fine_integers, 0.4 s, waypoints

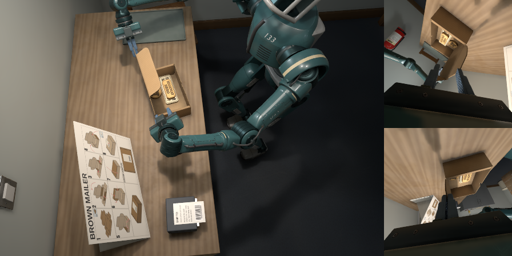R 604 -178 1022, -3 68 -74, -100 -1 3, 2. L 580 170 1071, -8 -82 -57, 94 12 -31, 40. Base. Camera 647 688 2083, -13 -39 -91, -94 33 0
60427,-17779,102198,-17908,18026,7295,222,58049,16994,107098,14489,19425,-10956,3972,0,0,0

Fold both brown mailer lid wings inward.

60395,-17856,102197,-17922,18041,7298,0,59781,16995,106036,17308,18258,-7339,3172,-14,35,-2
